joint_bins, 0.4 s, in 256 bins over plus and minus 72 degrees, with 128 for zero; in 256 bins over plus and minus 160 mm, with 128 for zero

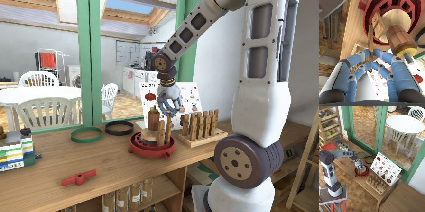R joints 49 -1 131 -34 44 -1, 458 -360 192, -18 -39 -91, 91 -42 0, 4, tips 19 -11 146, 18 9 146, -18 4 146, -18 -7 146. Torso joints 427. Camera 498 414 437, 2 -96 -28, -100 -4 7

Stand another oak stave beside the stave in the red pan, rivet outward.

128 129 126 131 128 120 0 128 128 128 128 128 128 128 128 128 128 128 128 128
